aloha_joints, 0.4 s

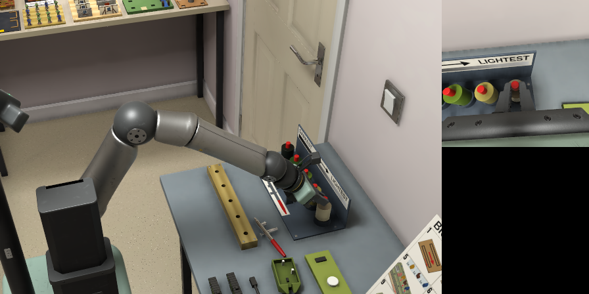R joints 103 23 4 101 26 13 -33, -47 -651 96, 0 -71 -71, -100 0 0, 13. Torso joints 336. Base. Camera -1084 -27 1241, 74 -24 -63, -30 -95 1
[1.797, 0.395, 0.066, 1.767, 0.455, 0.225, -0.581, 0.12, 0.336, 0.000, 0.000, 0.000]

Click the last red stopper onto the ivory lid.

[1.820, 0.414, 0.095, 1.781, 0.468, 0.193, -0.604, 0.06, 0.336, 0.000, 0.000, 0.000]
